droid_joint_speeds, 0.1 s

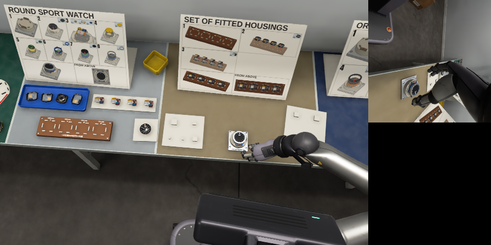R joints 128 82 50 136 108 49 102, 371 -127 119, 50 5 -87, -36 92 -15, 70, tips 13 -2 105, 20 80 106, 5 81 105, -8 34 56. Torso joints 745. Base. Camera 65 110 1165, 36 0 -93, -3 -100 -1

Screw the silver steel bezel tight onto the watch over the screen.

done
